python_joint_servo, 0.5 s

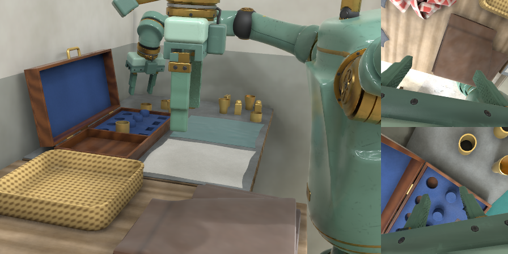R joints 118 46 -107 77 -126 97 -129, 651 -379 104, 20 -21 -96, -76 -65 -2, 53. L joints 20 129 7 115 162 -101 55, 396 386 259, 0 0 -100, 0 -100 0, 110. Torso joints 200. Base. Camera 317 954 411, 12 -95 -29, -99 -14 5
right.servo_j([2.061, 0.810, -1.862, 1.341, -2.191, 1.697, -2.254])
right.gripper.move(0.053)
left.servo_j([0.352, 2.255, 0.120, 2.012, 2.828, -1.768, 0.962])
left.gripper.move(0.110)
torso.move(0.200)
base.move(0.000, 0.000, 0.000)

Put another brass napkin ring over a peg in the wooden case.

right.servo_j([2.064, 0.959, -1.869, 1.313, -2.139, 1.539, -2.666])
right.gripper.move(0.056)
left.servo_j([0.351, 2.255, 0.121, 2.012, 2.827, -1.768, 0.962])
